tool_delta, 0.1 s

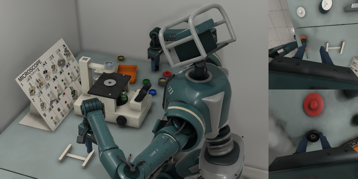R 107 1138 1896, 0 100 0, -49 0 -87, 41. L -156 984 1026, -1 100 0, -80 0 60, 48. Base. Camera 1161, -1 56 83, 100 1 0

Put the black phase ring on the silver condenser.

R500502495500500500490 B500500500
